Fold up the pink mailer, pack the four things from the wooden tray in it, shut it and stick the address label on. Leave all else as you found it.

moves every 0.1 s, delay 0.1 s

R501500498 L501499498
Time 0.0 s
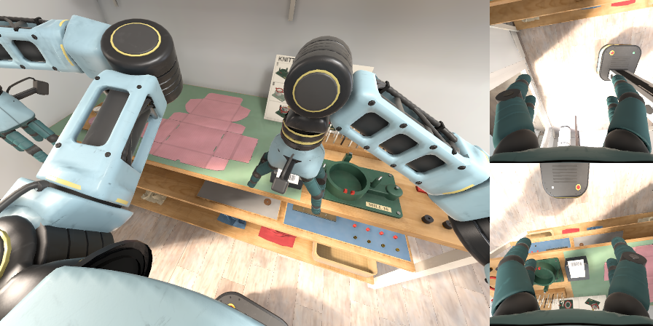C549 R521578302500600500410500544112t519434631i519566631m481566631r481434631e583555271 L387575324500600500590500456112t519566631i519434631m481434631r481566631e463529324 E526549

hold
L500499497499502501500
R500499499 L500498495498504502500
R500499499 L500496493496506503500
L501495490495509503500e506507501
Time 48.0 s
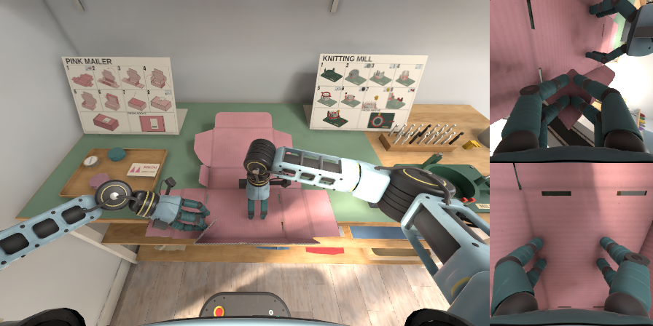C551 R509638322500600500501500400081t519452631i519549631m481548631r481451631e581579295 L473626301577564500564423500004t519510631i519490631m481490631r481508630e379578246 E500551

Ri500497501 L515505491r500504501
L509502495t500506500i500494500m500494500r500507500
Rr500502500 L494489508498498502500t500509500i500491500m500489500r500508500
L479473522495495504500m500488500
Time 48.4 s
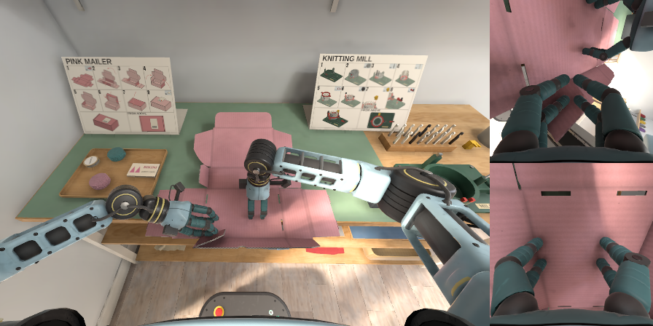C550 R509638322500600500501500400081t519452631i519548631m481548631r481451631e581579295 L477627298577564500564423501009t519513631i519488631m481488631r481514632e380579247 E500551

L471463528489488508500m500489500
L469463526482480511500m500496500
L465477511475470510500m500501500
L459495496470462506500m500503500
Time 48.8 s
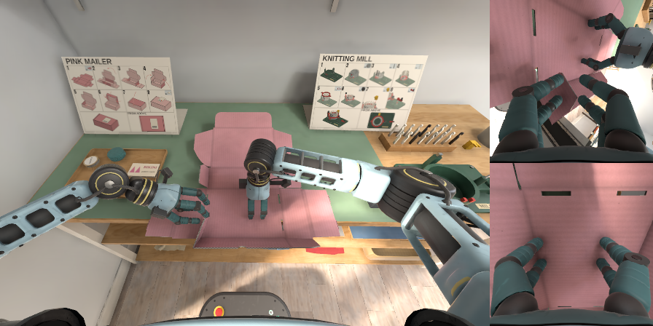C551 R509638322500600500501500400081t519452631i519549631m481548631r481452631e581579295 L467616307570572502569432523022t519519631i519481631m481477631r481519632e377571249 E500551

Ri500496500 L454509483468456501500m500503500
L453516478469454497500m500501500r500498499
L453520475471454492500t500496499i500505499m500505499r500493498
Rm500501500 L454523475475454486500t500499500i500501500m500502500r500499500
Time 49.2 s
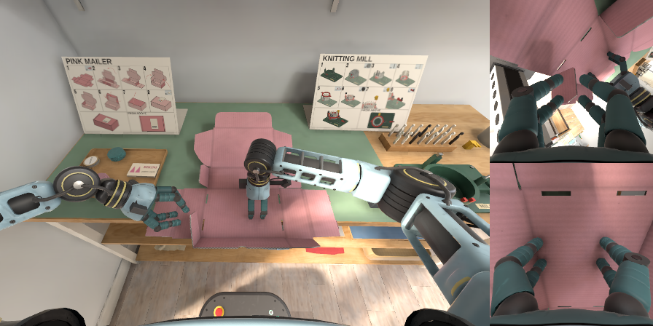C550 R509638322500600500501500400080t519452631i519548631m481548631r481451631e581579295 L452618302567574510543451575022t519519631i519481631m481480631r481518631e373543240 E500551

L453525475480454479500m500501500
Rr500503501 L455527474485454474500
L458529472489453470500
L462529471491454470500r500501500
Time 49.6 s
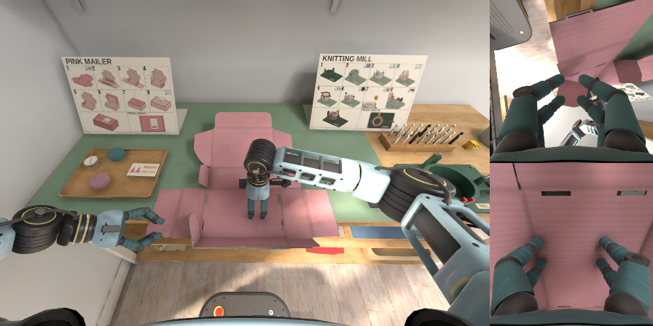C550 R509638322500600500501500400080t519452631i519548631m481548631r481451631e581579295 L436627293574560532485468594019t519518631i519482631m481482631r481517631e375537229 E500551

L473522479494466478500
Ri500498501 L485513488
Rt500502501
hold
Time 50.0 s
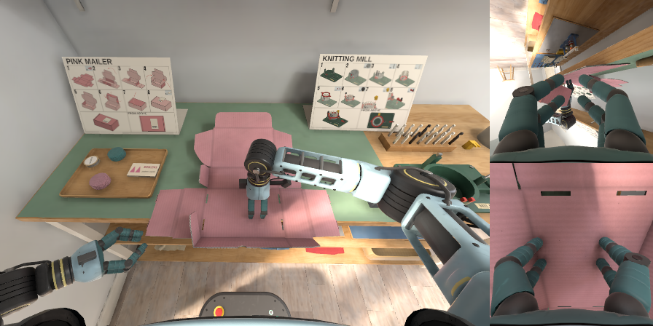C550 R509638322500600500501500400080t519451631i519547631m481548631r481451631e581579295 L428633287570545555446482583020t519518631i519482631m481482631r481518631e375541224 E500551

hold
L501500500
Ri500498501
Rt500502500r500504500
L502500501
Rm500500501
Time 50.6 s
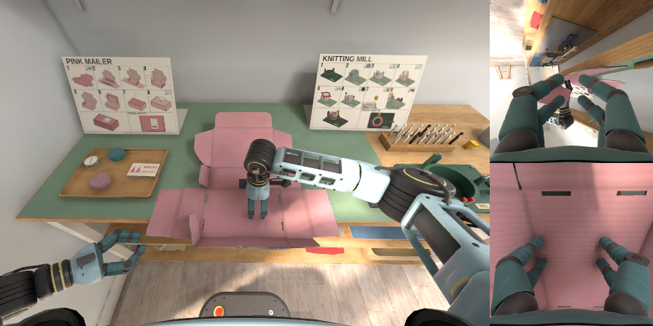C550 R509638322500600500501500400080t519452631i519548631m481549631r481452631e581579295 L427633287570545555446482582020t519518631i519482631m481482631r481518631e375541224 E500551

Ri500498501
hold
hold
L499522499507495489500t500501500
L496544499514491481500i500499500m500499500r500501500
